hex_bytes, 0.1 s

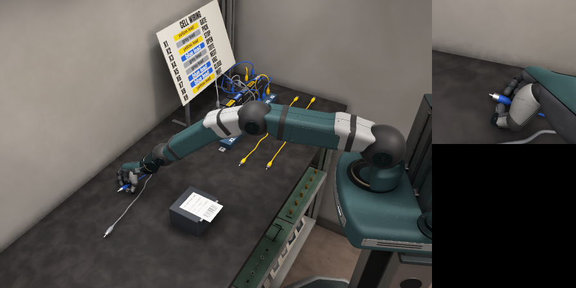R -333 1030 1004, -36 88 -31, -66 0 75, 12, tips 18 28 107, 17 65 108, 6 43 74. Base. Camera 1027, 0 63 77, 100 0 0

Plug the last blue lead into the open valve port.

800800800800800800EC880480E7FC8087E67FF800800800800800800
